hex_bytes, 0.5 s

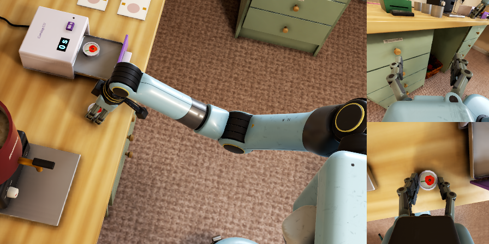R -92 1200 655, -33 94 13, 36 0 93, 45. L 1 1269 -37, -67 14 73, 73 -9 68, 104. Camera 1997, 11 88 46, 99 -12 0

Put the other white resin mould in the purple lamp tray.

A74AC66B18008008009BE800800800800800800000
